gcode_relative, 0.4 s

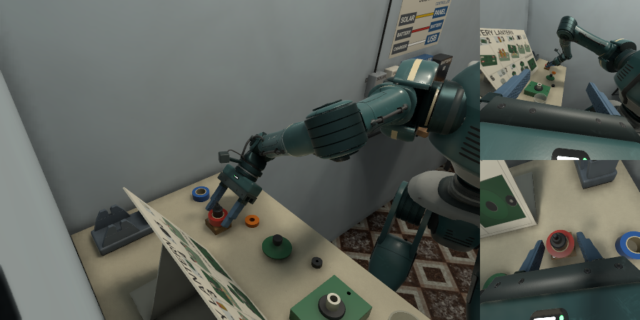R 351 -541 40, 66 -25 -71, -35 -94 0, 63. L 441 48 273, -25 -97 -7, -97 24 7, 110. Base. Camera 835 -157 607, -70 -46 -55, -55 84 -1

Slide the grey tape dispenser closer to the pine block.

T1 G91 G1 X7.6 Y-12.4 Z34.6 A0.0 B-0.7 C0.0 S93.4
